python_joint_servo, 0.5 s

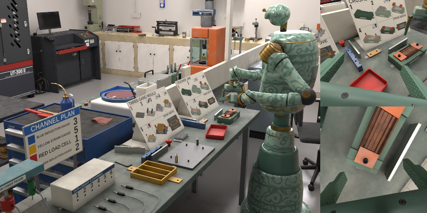R joints 35 22 -59 108 80 -122 156, 366 -72 910, 6 8 -100, 77 64 10, 110. L joints -51 16 25 138 101 -47 108, 262 265 1014, 78 -51 -35, -61 -75 -27, 110. Torso joints 436. Base. Camera -482 2400 1669, 47 -83 -29, -87 -49 -1
right.servo_j([0.610, 0.384, -1.029, 1.881, 1.397, -2.126, 2.718])
right.gripper.move(0.110)
left.servo_j([-0.894, 0.273, 0.435, 2.411, 1.768, -0.829, 1.887])
left.gripper.move(0.110)
torso.move(0.436)
base.move(0.000, 0.000, 0.000)

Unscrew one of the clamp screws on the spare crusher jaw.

right.servo_j([0.656, 0.368, -1.083, 1.873, 1.529, -2.265, 2.900])
